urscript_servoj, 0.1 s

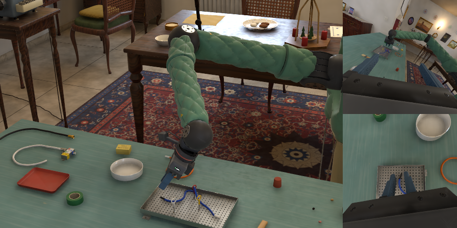R joints -47 117 38 99 76 -86 -65, 782 -640 875, 7 -51 -86, -99 -12 -1, 23. L joints 48 22 -21 118 -80 66 -10, 688 -9 1078, -2 -100 -7, -98 0 21, 110. Torso joints 472. Camera 2022 -170 1789, -84 -30 -45, -32 95 -3
servoj([-0.8209, 2.0483, 0.6710, 1.7311, 1.3333, -1.5012, -1.1402]) # right
rq_move(202) # right
servoj([0.8355, 0.3768, -0.3690, 2.0589, -1.3894, 1.1545, -0.1797]) # left
rq_move(0) # left
set_torso([0.472])

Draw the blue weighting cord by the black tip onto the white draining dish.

servoj([-0.8609, 2.0599, 0.6551, 1.7052, 1.3371, -1.4618, -1.1263]) # right
servoj([0.8345, 0.3777, -0.3677, 2.0606, -1.3889, 1.1542, -0.1798]) # left
